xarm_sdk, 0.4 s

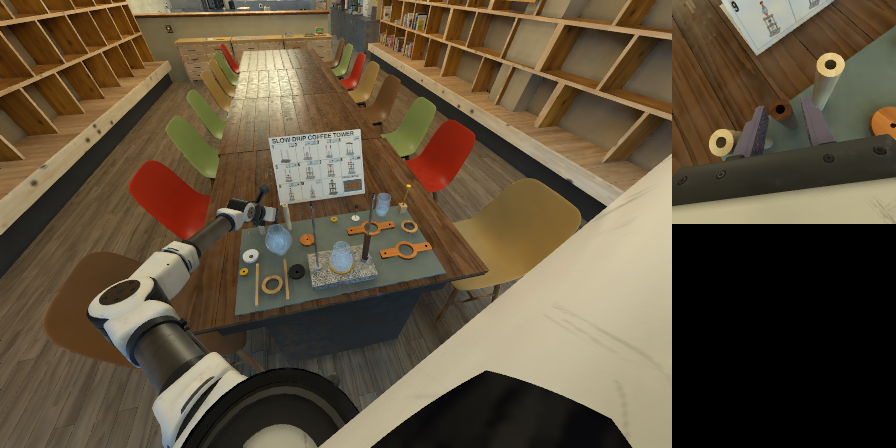R 934 -180 828, 50 -48 -72, -70 -71 0, 40. Base. Head -32 46. Camera 238 -42 1463, 59 -37 -72, -53 -85 0
arm.set_servo_cartesian([934.4, -180.4, 828.0, -179.9, -44.0, -44.5])
arm.set_gripper_position(309)
base.move(0.0, 0.0, 0.0)
head.move(-31.9, 46.2)

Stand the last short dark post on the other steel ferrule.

arm.set_gripper_position(0)
